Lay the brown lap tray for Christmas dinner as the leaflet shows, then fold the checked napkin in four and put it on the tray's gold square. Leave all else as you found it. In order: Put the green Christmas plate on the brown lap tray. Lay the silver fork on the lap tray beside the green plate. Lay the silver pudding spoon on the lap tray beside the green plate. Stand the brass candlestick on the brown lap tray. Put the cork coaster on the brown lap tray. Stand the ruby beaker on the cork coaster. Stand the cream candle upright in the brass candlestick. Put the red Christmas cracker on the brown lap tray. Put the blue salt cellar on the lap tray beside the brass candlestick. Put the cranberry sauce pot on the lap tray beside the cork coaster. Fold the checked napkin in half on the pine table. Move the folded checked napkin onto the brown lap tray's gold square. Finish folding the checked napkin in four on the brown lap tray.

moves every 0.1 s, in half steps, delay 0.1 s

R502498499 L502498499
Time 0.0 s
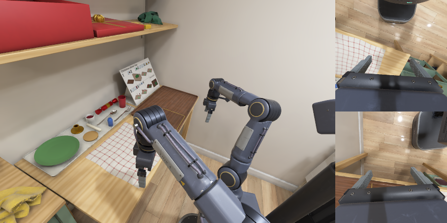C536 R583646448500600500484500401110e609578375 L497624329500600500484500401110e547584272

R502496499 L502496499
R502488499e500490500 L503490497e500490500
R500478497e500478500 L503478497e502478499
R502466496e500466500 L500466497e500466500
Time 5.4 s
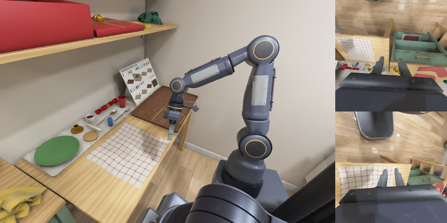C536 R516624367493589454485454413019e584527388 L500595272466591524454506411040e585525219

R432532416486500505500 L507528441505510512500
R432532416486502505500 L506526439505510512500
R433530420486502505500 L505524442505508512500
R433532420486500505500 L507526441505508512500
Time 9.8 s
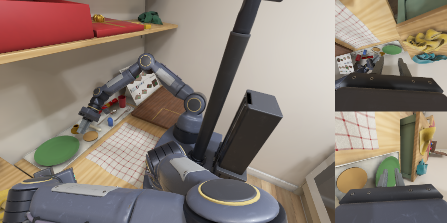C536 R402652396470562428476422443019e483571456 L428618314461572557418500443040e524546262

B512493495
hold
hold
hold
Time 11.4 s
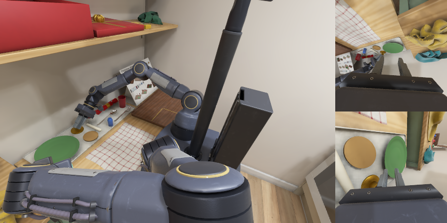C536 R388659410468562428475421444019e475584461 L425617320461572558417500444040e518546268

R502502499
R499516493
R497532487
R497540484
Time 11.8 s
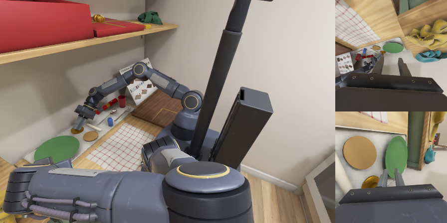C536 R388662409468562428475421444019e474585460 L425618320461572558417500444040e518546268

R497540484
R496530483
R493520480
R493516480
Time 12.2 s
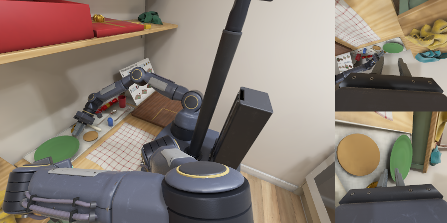C536 R386670406468562428475421444019e472592458 L425618320461572558417500444040e518546268

R494514481
R494508484
R495502486
R498500491
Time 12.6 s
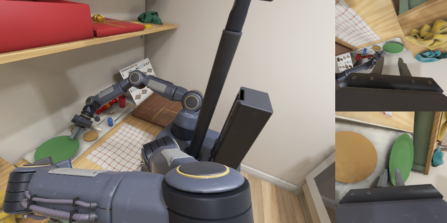C536 R384673402468562428475421444019e470595454 L425618320461572558417500444040e518546268

hold
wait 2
R503498500500500500481
hold
hold
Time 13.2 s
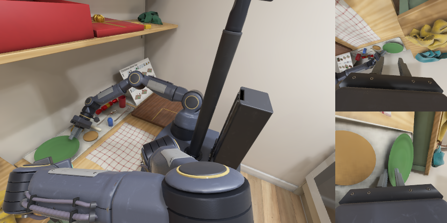C536 R384673401468562428475421444019e469596453 L425618320461572558417500444040e518546268

hold
hold
hold
hold
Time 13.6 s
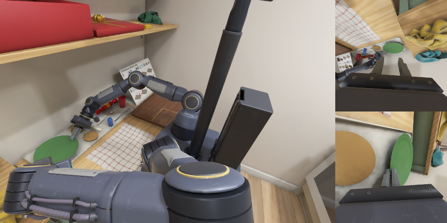C536 R384673401467561428475421444004e470596453 L425618320461572558417500444040e518546268

hold
R501468502
R504434502
R511412506500498500500
R522414513498494501500
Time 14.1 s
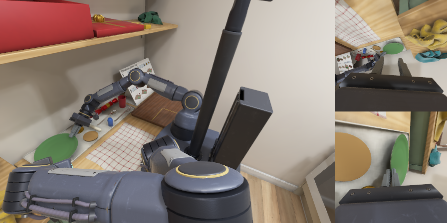C536 R384666401468562429475422443004e470590454 L425618320461572558417500444040e518546268

R542428530497486503500
R562450544496480501500
R572468549497478500500
R576474551498476501500
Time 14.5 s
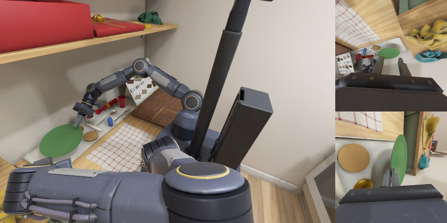C536 R393652407475562426480422441004e476579460 L425618320461572558417500444040e518546268

R577478552498476501500
R577476552496476501500
R579476554496474501500
R579478554497476500500
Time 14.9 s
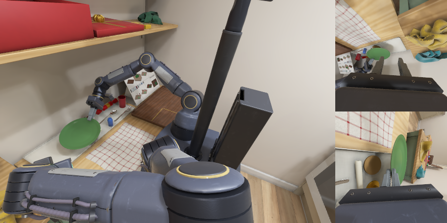C536 R409648418488562423491422438004e484572469 L425618320461572558417500444040e518546268

R577478552497476500500
R579478554497476500500
R579480554497476500500
R577480555498476501500
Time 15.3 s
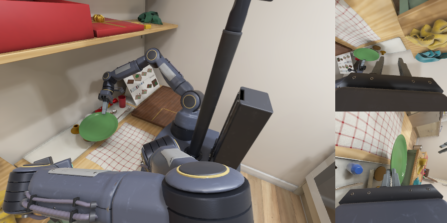C536 R425643429503562422502422438004e492568475 L425617320461572558417500444040e518546268

R577482558497474500500
R578484559497474500500
R574488558497476500500
R575488559497476500500
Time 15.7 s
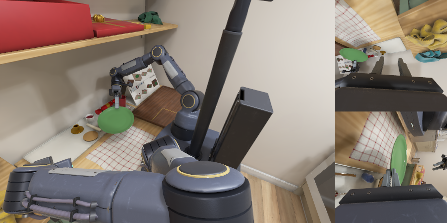C536 R442640441518562424514422439004e499564479 L425617320461572558417500444040e518546268

R575490562497474500500
R574492563497474500500
R573496566497474500500
R572498567497474500500
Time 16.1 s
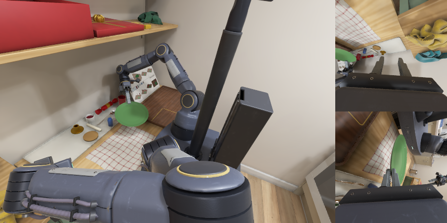C536 R457638454532562428525422443004e505562483 L425617320461572558417500444040e518546268

R571500566499476498500
R569502567499476498500
R569504567499476498500
R568504568499474498500
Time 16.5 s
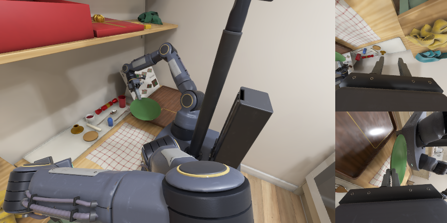C536 R472638469545562436536422449004e510561486 L425617320461572558417500444040e518546268

R566506570497474500500
R565510571497476500500
R563512572499476498500
R560514572499476498500
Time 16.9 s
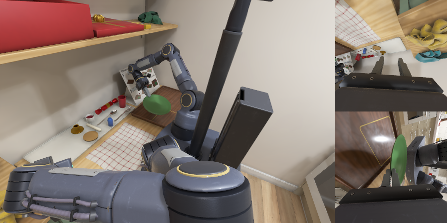C536 R486640484556562445545422457004e514562489 L425617320461572558417500444040e518546268

R562516574499476498500
R559516571499476498500
R559516574500476497500
R557518572500476497500
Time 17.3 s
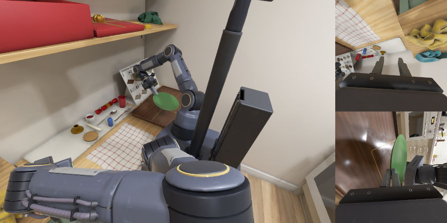C536 R499644500565562457552422466004e517564491 L425617320461572558417500444040e518546268

R557518572499476498500
R559518574499476498500
R559518574499476498500
R557518572500476497500
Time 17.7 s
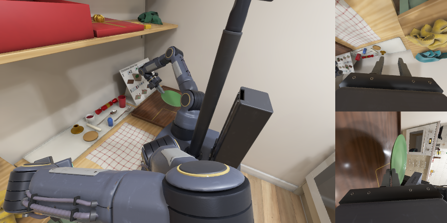C536 R512648516572562469558422476004e520567494 L425617320461572558417500444040e518546268

R556516573500476497500
R555520572500476497500
R540530552500484500500
R526536533500490500500
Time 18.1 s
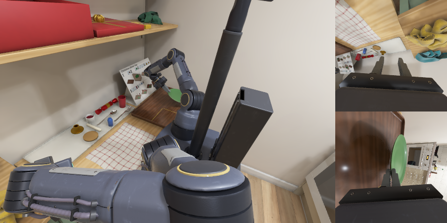C536 R524653532577562483561421487004e523570497 L425617320461572558417500444040e518546268

R514526517500494497500
R505508503
hold
hold
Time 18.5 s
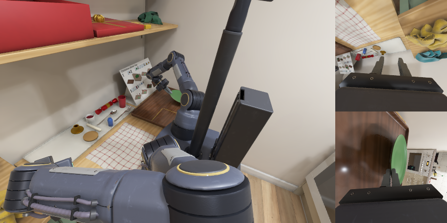C536 R527659537577562487561422490004e524574498 L425617320461572558417500444040e518546268

R502496499
hold
R500496497500500497500
R502496496
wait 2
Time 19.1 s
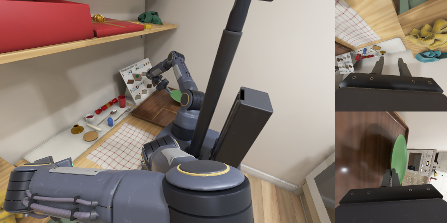C536 R527659536577562487561421490004e524574498 L425617320461572558417500444040e518546268

hold
R500520497499500496500
R500542497
R502552499
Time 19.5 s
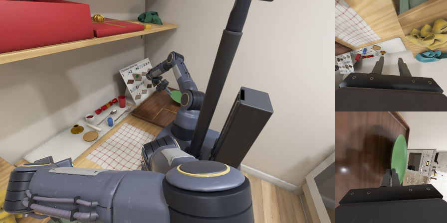C536 R527662536578561487561421491004e523575498 L425617320461572558417500444040e518546268

R502546499
R503534497
R502524499e504520505
R502512499
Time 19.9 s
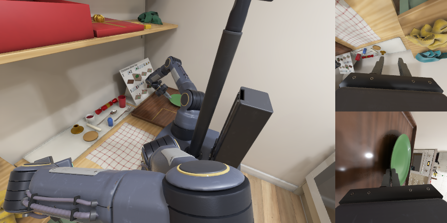C536 R527671536579560487559420491004e521583500 L425617320461572558417500444040e518546268

R502504499
hold
R502500499
R502500499501500504515
hold
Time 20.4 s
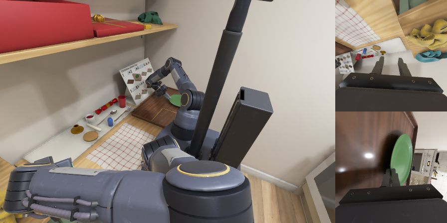C536 R527672536579560487559420491004e521585501 L425617320461572558417500444040e518546268

hold
hold
hold
hold
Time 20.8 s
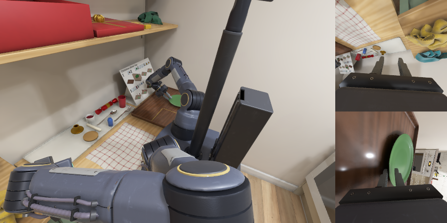C536 R527672536578561487560421490019e522585501 L425617320461572558417500444040e518546268

R479472503
R456448501503504500500
R442440482510522496500
R441448456519542494500
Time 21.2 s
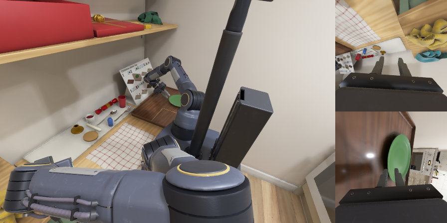C536 R521665536578561486560421487019e520583500 L425617320461572558417500444040e518546268

R447462440525554492500
R455474433527558492500
R457480432529560491500
R457480432529562491500
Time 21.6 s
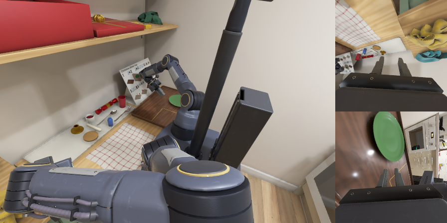C536 R510658523572561468543424452019e515580497 L425617320461572558417500444040e518546268

R458480433527562492500
R458482436526560493500
R452482436527562492500
R452486439527560492500
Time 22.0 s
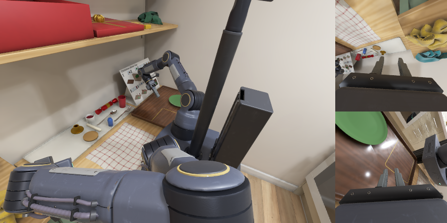C536 R500654510557566451510435424019e515574495 L425617320461572558417500444040e518546268

R449488441529560491500
R449492444529562491500
R446494447527562492500
R444496451527560492500
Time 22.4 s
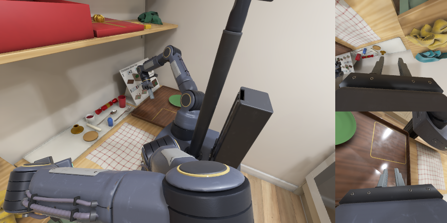C536 R488652497539574445470453417019e516565491 L425617320461572558417500444040e518546268

R442498452529560493500
R442502455529560493500e506462476
R442504461527560492500e499466474
R437506462527560492500
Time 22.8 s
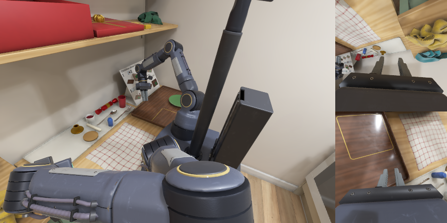C536 R476653487519584449433473431019e517556486 L425617320461572558417500444040e518546268

R437508464527560492500
R437510464527560492500
R436512469529562493500
R435514471530562492500
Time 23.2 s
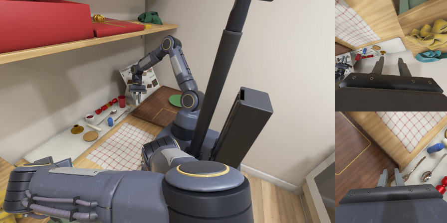C536 R462655480504592462408489463019e513550478 L425617320461572558417500444040e518546268

R435514471529560491500
R438514472527558492500
R438514472529560493500
R441514475529560493500
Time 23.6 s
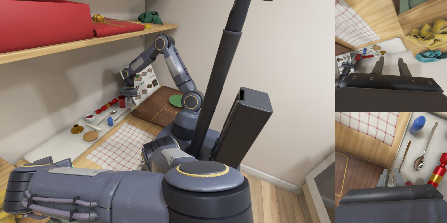C536 R447658474498598482400499506019e503546467 L425617320461572558417500444040e518546268

R448512477524552495500
R456508480520544496500
R477504488513526497500
hold
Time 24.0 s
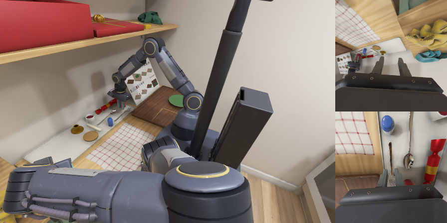C536 R436661469499600500408499540019e491547451 L425618320461572558417500444040e518546268

R501500502500502500500
hold
R503498500
R503502500
R504522502500498500500
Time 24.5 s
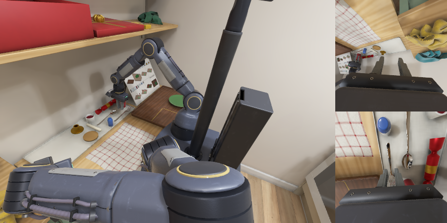C536 R436661469500600500409499542019e489548449 L425618320461572558417500444040e518546268

R507544502
R507552502499498498500
R503550500
R503544500
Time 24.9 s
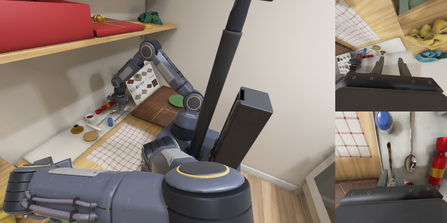C536 R437669469500600500409500541019e486552450 L425618320461572558417500444040e518546268

R503534500
R501518502
hold
R503500500
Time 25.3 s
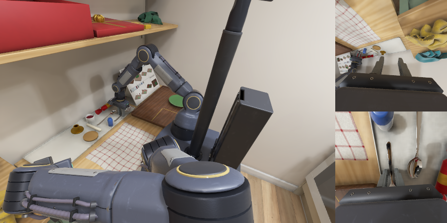C536 R437676469500600500409500541019e483557451 L425617320461572558417500444040e518546268

hold
R501498502498500501481
R500498500
hold
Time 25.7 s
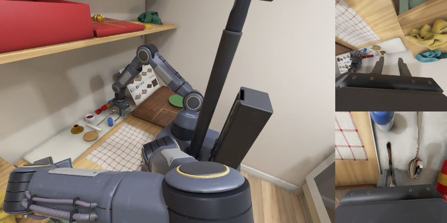C536 R437677469500600500409500541019e483557451 L425618320461572558417500444040e518546268

hold
hold
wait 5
R503500503
hold
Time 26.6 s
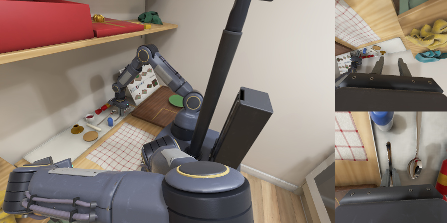C536 R437677469500600499409500541007e483557451 L425617320461572558417500444040e518546268

hold
hold
R503468500
R511438504500496500500
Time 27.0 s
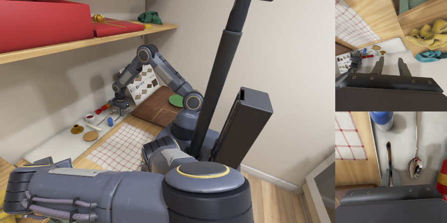C536 R437676469500600499409500541007e483557452 L425618320461572558417500444040e518546268

R542438514500482500500
R576462524500468500500
R597478529500458500500
R603490533500456500500
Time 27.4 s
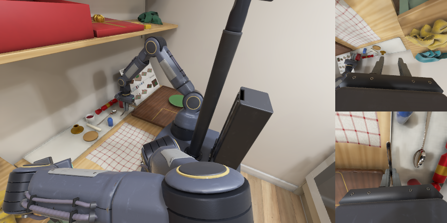C536 R448665473499600500403500525007e492547454 L425618320461572558417500444040e518546268

R603496533502456499500
R604496531502456499500
R604496531500454500500
R605496533500454500500
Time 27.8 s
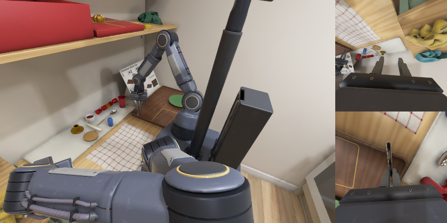C536 R470664479500600500400500491007e506540461 L425618320461572558417500444040e518546268

R601496531500456500500
R605496533499454498500
R605496533499454498500
R603496533502456499500
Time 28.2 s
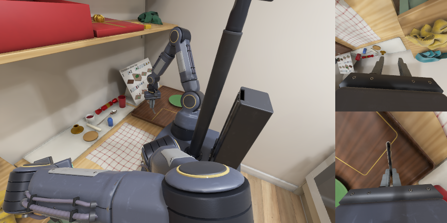C536 R492664486500600499409499458007e522536468 L425617320461572558417500444040e518546268

R604494531502456499500
R604494531500454500500
R605496533500454500500
R605496533500454500500
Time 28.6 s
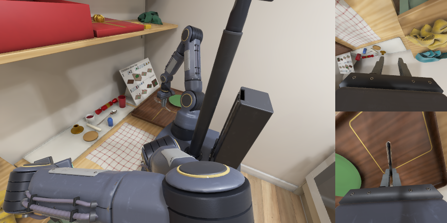C536 R515663493500600500428500431007e538534471 L425617320461572558417500444040e518546268

R601496531500454500500
R597500529502456499500
R574514523502468499500
R547528515500480500500
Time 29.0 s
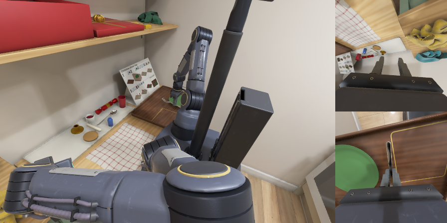C536 R536663500500600500453500411007e551533470 L425617320461572558417500444040e518546268

R522522507500490500500
R508508503
hold
hold
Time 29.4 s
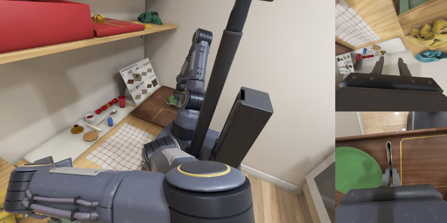C536 R540667501500600500459500409007e553536474 L425617320461572558417500444040e518546268

hold
hold
R499498498
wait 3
R499516498
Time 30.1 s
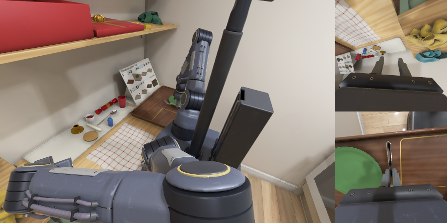C536 R540667501500600500459500409007e553536474 L425617320461572558417500444040e518546268

R497534500
R497538500
R500532500
R502524499
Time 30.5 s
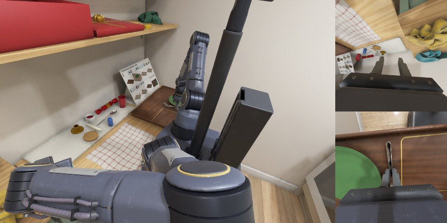C536 R539673501500600500459500409007e551540479 L425617320461572558417500444040e518546268

R502516499
hold
hold
hold
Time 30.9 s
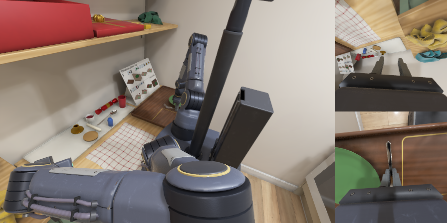C536 R539676501500600500459500409007e550542482 L425617320461572558417500444040e518546268

R502500499500500500511
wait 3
R500500500
hold
hold
